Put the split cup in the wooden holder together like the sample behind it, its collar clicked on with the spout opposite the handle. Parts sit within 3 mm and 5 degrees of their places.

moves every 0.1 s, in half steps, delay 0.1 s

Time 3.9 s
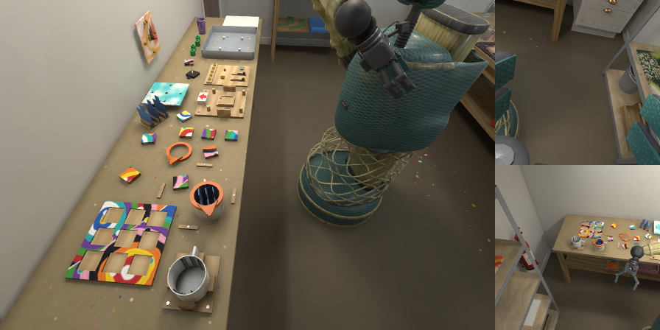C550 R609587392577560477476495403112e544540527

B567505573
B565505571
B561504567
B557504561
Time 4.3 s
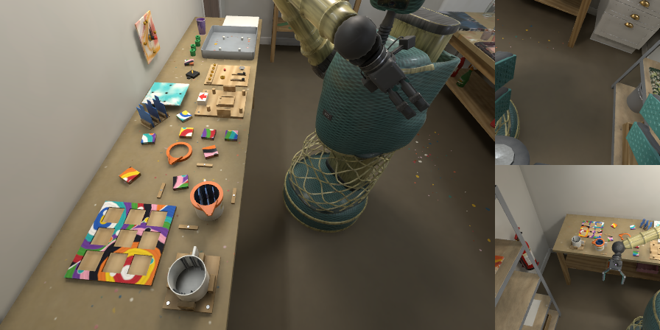C550 R607587376580560493495495400112e513540490

B551503555
R500500500 B544502547
B536502539
B528502531
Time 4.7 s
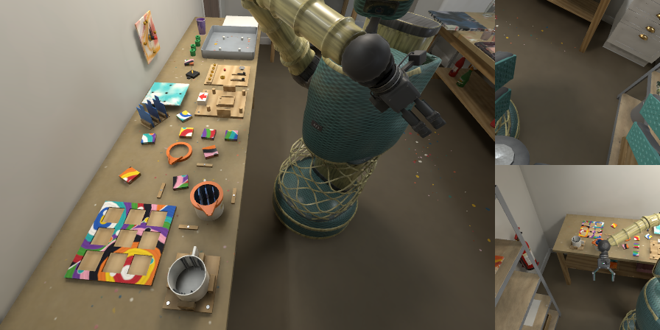C550 R606587362580560505510495401112e497540461

B518501520
B508501508
R500496506
R501498502
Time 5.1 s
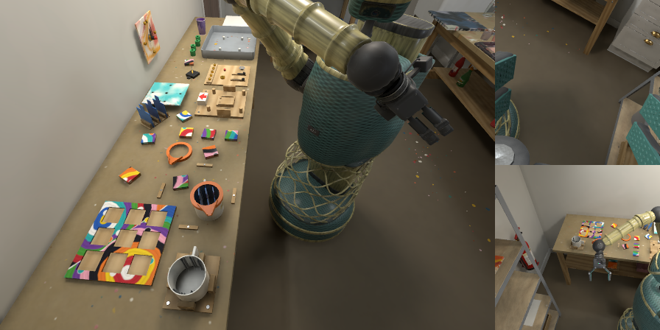C550 R606587360580560507513495401112e493540455

hold
hold
hold
hold
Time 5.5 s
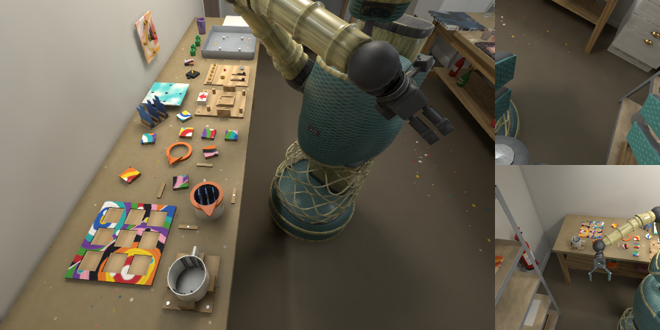C550 R607587359580560508514495401112e493540454

hold
B500500500
E489497
E463491
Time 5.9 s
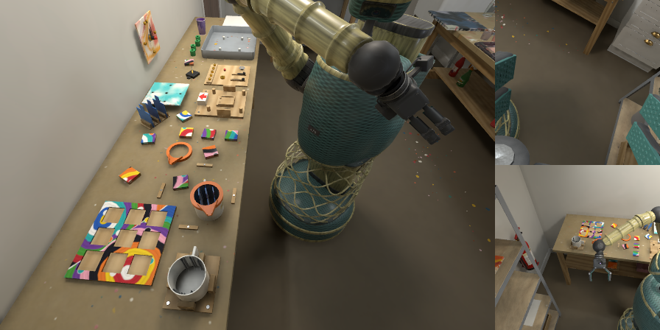C550 R607587359580560508514495401112e493540454

E430484
E399476
E380472
E375470
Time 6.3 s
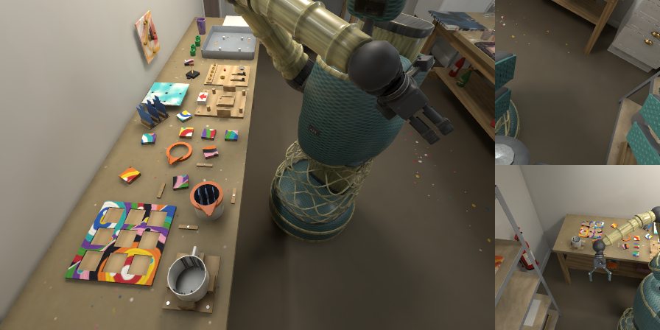C550 R607587359580560508514495401112e493540454

E386473
E413479
E448488
hold
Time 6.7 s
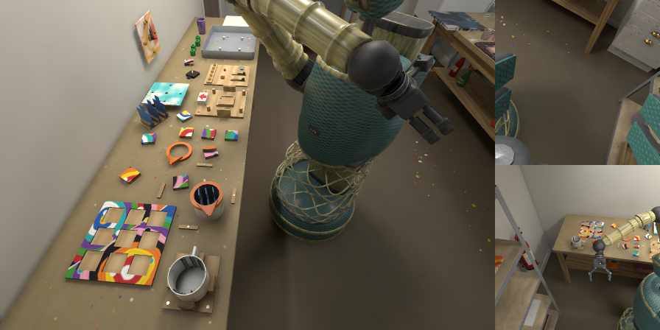C550 R607587359580560508514495401112e493540454

hold
hold
hold
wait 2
R474502494499508497500
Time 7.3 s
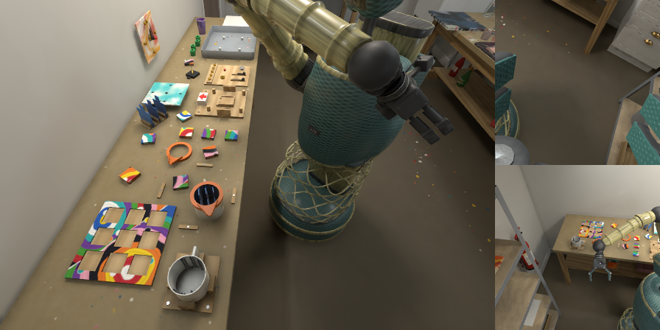C550 R607587359580560508514495401112e493540454

R444506484500518496500
R412508478498528493500
R394510473499536491500e443518563
R386510472499538491500e441522567
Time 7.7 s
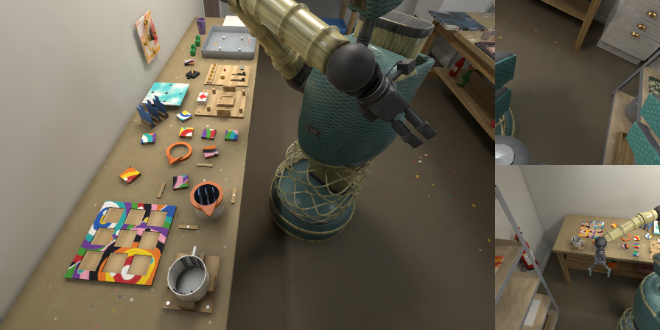C550 R589589355583556491493494400112e484543465

R384512472497538490500
R388512473497538490500
R387512475498538493500
R384512478498540493500
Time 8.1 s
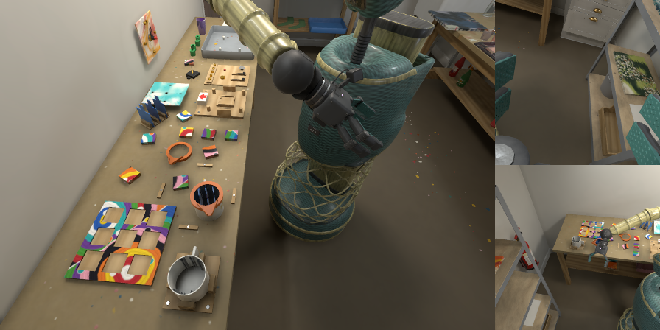C550 R563591349580549466465494407112e474547479

R385512481497542492500e475514570
R384512484496544494500e478512571
R382514488497544497500e487504570
R384512493497546497500
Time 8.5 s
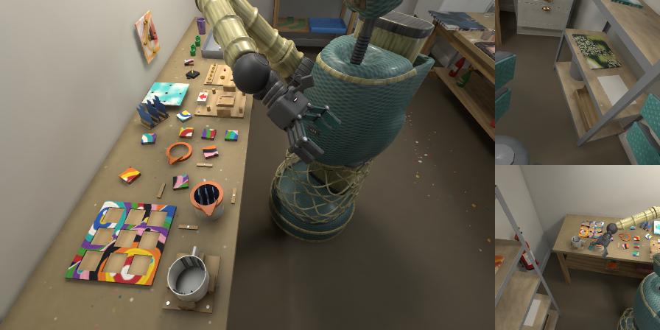C550 R537594345568544441436495423112e469550495

R385512498495546496500
R383514503495548496500
R381516507497550497500
R383514512498552499500
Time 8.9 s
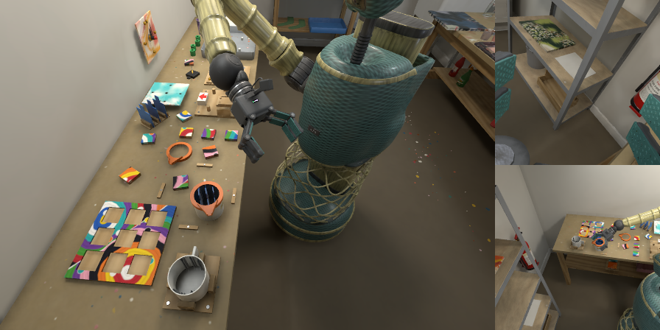C550 R510598346544539419413496451112e469549509

R386514517498554499500
R385514524498554499500
R385516530499556502500
R388516538500558500500
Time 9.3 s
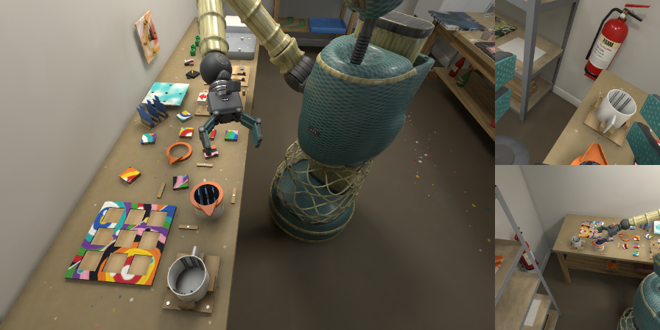C550 R484602351509538408401497489112e478542519

R392516546502558501500
R391516552502560501500e593428494
R397516558504560500500e603424478
R403516565504560500500e608426465
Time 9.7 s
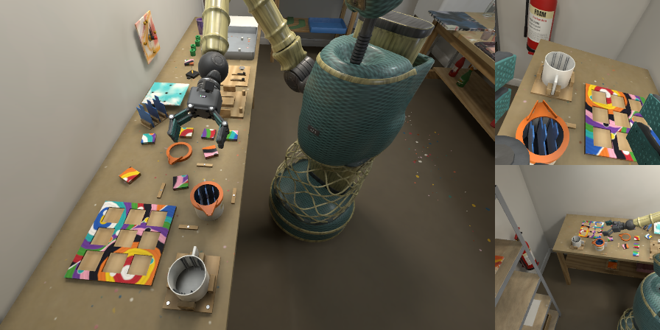C550 R460605363470538413405499532112e494530520

R405518572505562498500e612430450
R409516578505562498500
R415516585508562497500
R421516591507560494500
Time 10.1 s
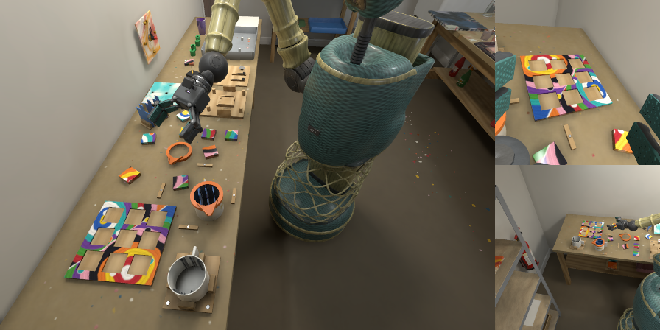C550 R440610381436542436429500570112e515517509

R427514592507560494500e590466424
R431516600507560494500e559480442
R436516602505558493500e543488450
R442514604504556491500e539490449
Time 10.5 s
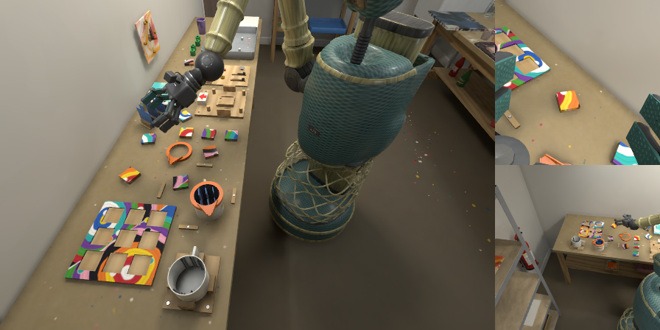C550 R426613399419547464460500592112e527513499

R447514606504556489500
R454514606502554490500
R457516610500552489500
R460514613501552487500
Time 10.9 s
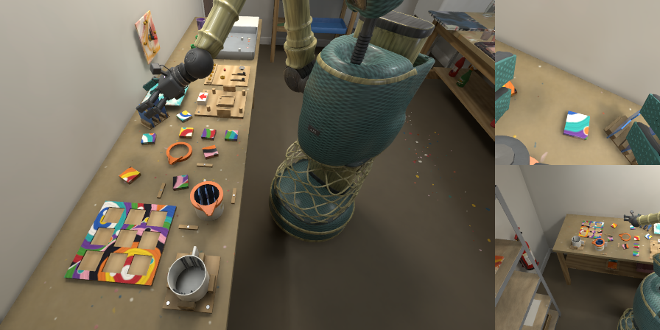C550 R413617427417555502504502600112e530513493

R462512612501552487500
R465512611498550488500
R468512610498548488500
R474510593499540491500
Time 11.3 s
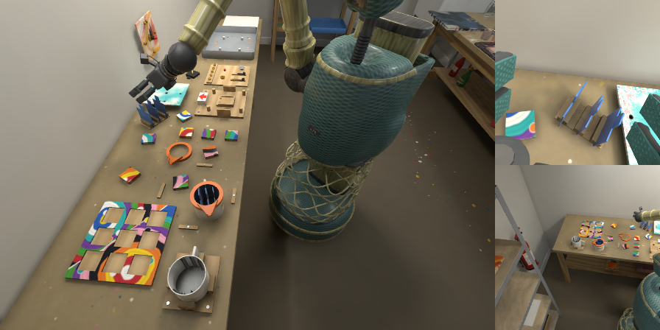C550 R405620452429563530540501592112e523514496

R481508565498530493500
R489502532500516496500
R497498507501506498500
R501496498
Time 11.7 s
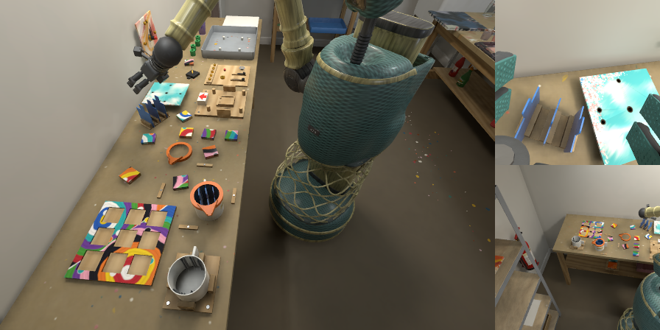C550 R402621461436566539553500585112e519516498

hold
hold
hold
R497506492500500500460
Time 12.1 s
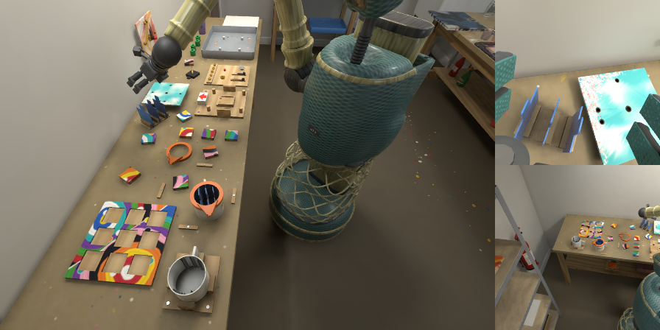C550 R402621461436566540553500585112e519516497

R491514484500502500460
R486524475500504500460
R482528469502506501460
R481528467501506503460
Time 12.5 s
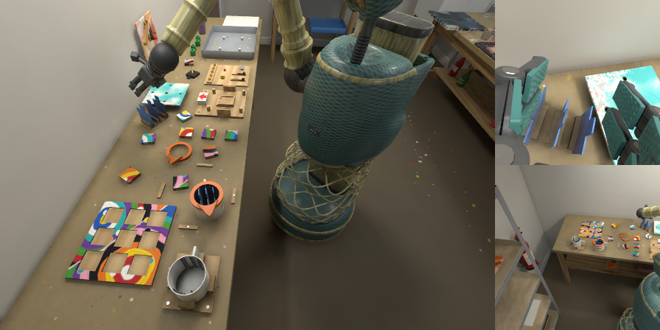C550 R399626455438566543556500583043e514518490

R481530467499506502469
R483530472
R485532479500504500500
R487534490
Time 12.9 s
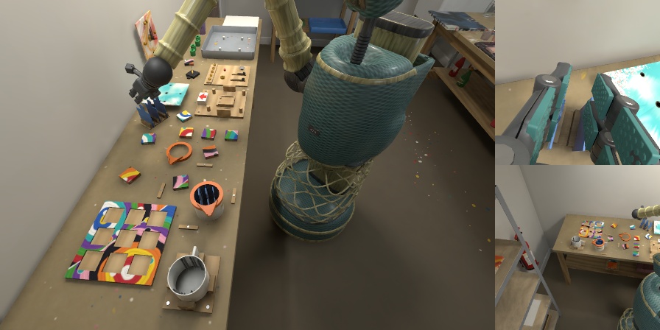C550 R395634450439565545559500581024e508522482

R488534497
R494526504
R497516503
hold
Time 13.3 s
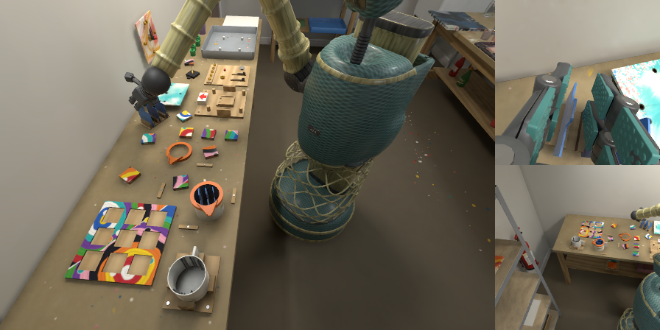C550 R394639450439565545559500581024e504525479

hold
R502500501500500500476
hold
hold
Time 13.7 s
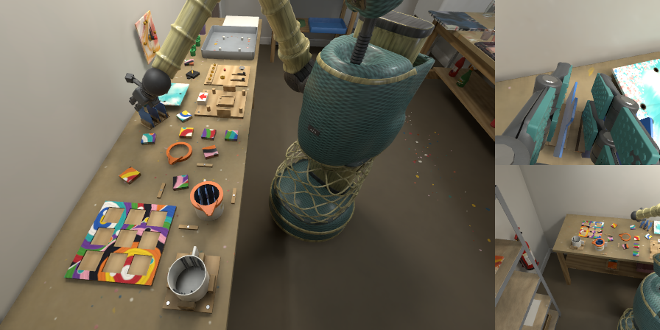C550 R394639450439565545559500581008e504525479

hold
hold
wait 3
R500486500
R500468500
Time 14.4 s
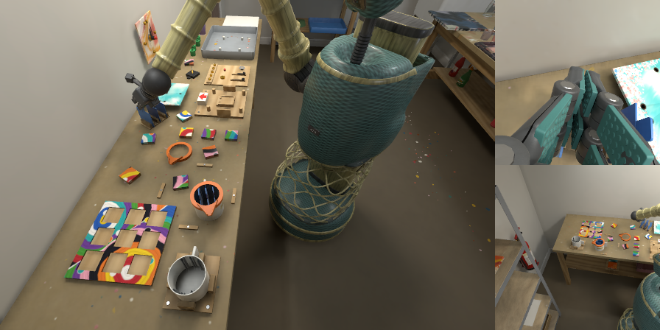C550 R393637450439565545559500581001e505524479

R502442501
R501420498
R502404494500498500500
R506402485500494500500
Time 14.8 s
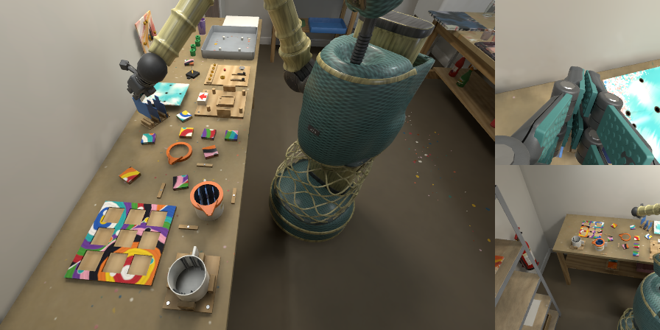C550 R394619449438566543558500582001e510520487

R517422462500484500500
R525444437500472500500e536484517
R531470422500466500500e531488510
R534488419500464500500e520492510
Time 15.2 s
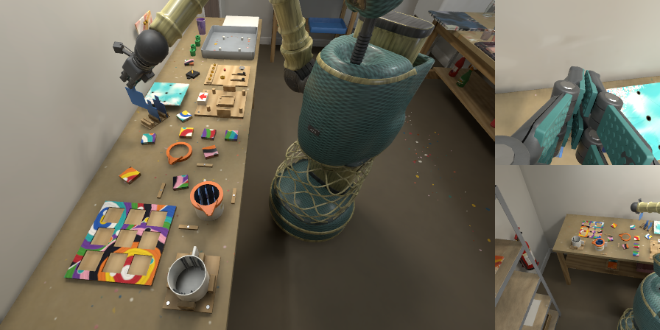C550 R400608435431566530539500592001e518517491

R533500421500464500500e512494509
R533504421500464500500
R534502419498464499500
R535502421498464499500
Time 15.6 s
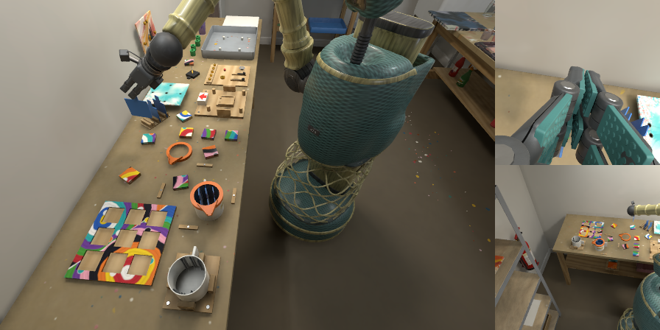C550 R406609420426566513517499599001e519516493

R535502421498464499500
R534502419500464500500
R534504419500464500500
R534504419498462499500
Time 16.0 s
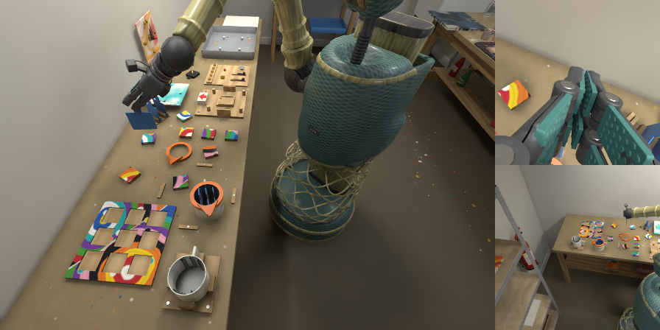C550 R414609402425565493490499600001e518516494

R533502421498462499500
R536502420498464499500e480508503
R537504418498464499500e477510499
R536504420500462500500e470512501
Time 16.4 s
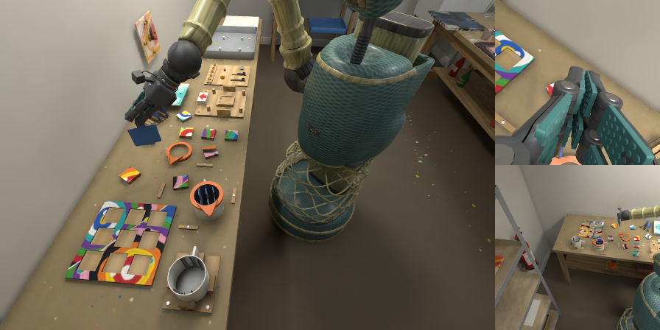C550 R423609382430565470460499592001e514518495

R533504421500462500500e463516502
R533502421498464499500e459520501
R534502419499464497500e452524501
R536502420499464497500
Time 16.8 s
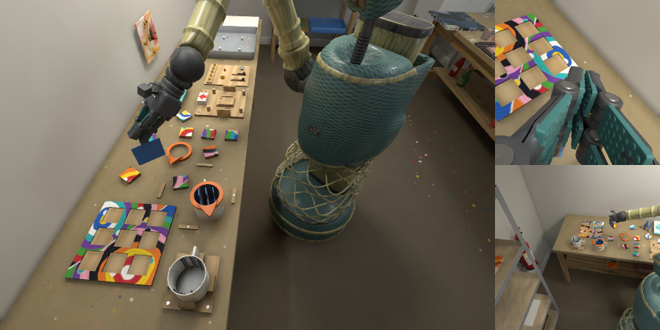C550 R430610364441566453437499578001e506522494

R535504421498464499500
R536504420498462499500
R536502420498462499500
R533502421498464499500
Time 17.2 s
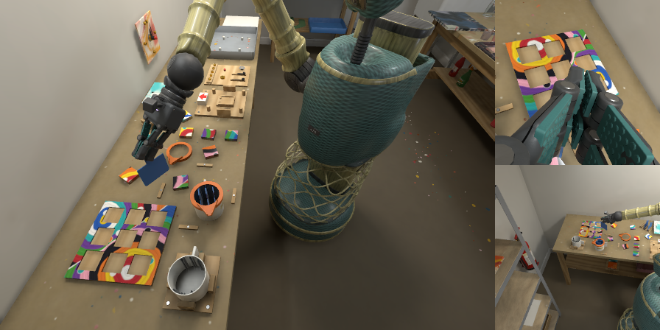C550 R438610347456566439418499558001e493530492

R533502421498464499500
R536504420498462499500
R535504421498464499500
R533502421498464499500
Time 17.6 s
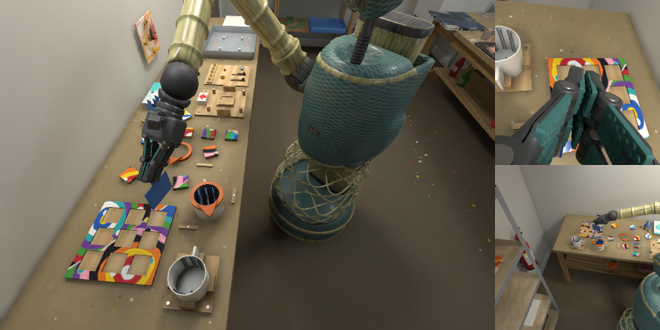C550 R445610332472566430407499537001e477543488

R536502420500462500500
R532504424498464499500
R527504437498470499500
R521502452498478499500
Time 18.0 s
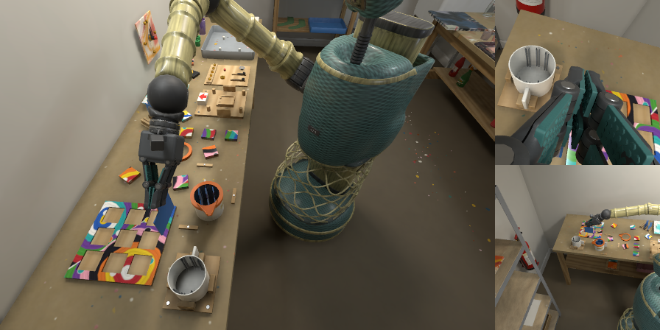C550 R452611316490566426401499512001e463559478

R512502475
R503502493
hold
hold
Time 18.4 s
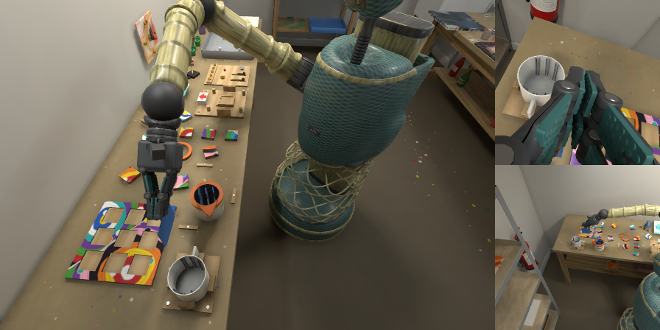C550 R454611313494565425400499507001e461563476

R510504480
R522506459e515496456
R533510438e527492437
R541510428501502498500
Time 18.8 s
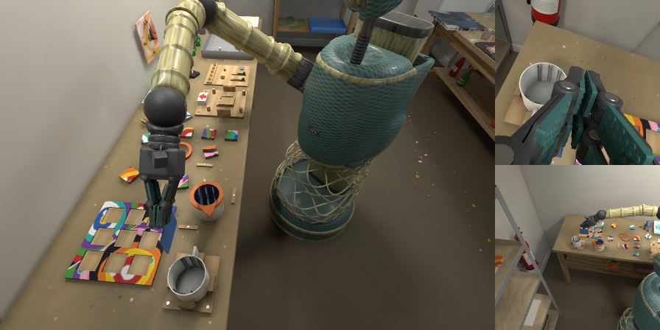C550 R459612302494566425400500507001e464562467

R541510424
R537512427500502500500
R526516450
R516518476
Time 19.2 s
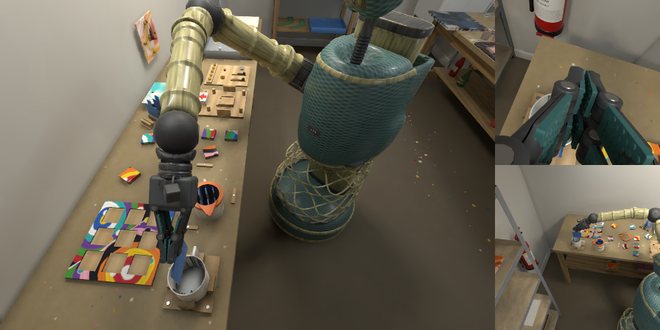C550 R466615289494567426400500509001e470564452

R504510495
hold
hold
R502500501
